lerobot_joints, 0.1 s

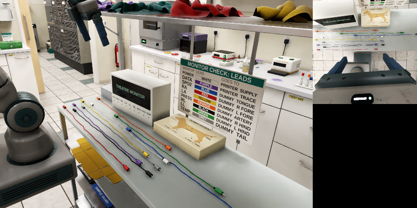R joints 2 -30 -14 110 0 82 -20, 299 -91 1326, 31 3 -95, 8 -100 -1, 110. Torso joints 548. Base. Camera -21 -827 1437, 56 72 -40, 79 -61 1
{"j1.pos": 2.1, "j2.pos": -29.7, "j3.pos": -14.0, "j4.pos": 109.9, "j5.pos": -0.4, "j6.pos": 82.0, "j7.pos": -19.9, "grip.pos": 100, "t1.pos": 547.6, "forward.pos": 0.0, "left.pos": 0.0, "turn_left.pos": 0.0}

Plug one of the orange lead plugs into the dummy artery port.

{"j1.pos": 5.1, "j2.pos": -29.9, "j3.pos": -12.4, "j4.pos": 113.1, "j5.pos": -1.0, "j6.pos": 76.4, "j7.pos": -14.0, "grip.pos": 64, "t1.pos": 547.5, "forward.pos": 0.0, "left.pos": 0.0, "turn_left.pos": 0.0}
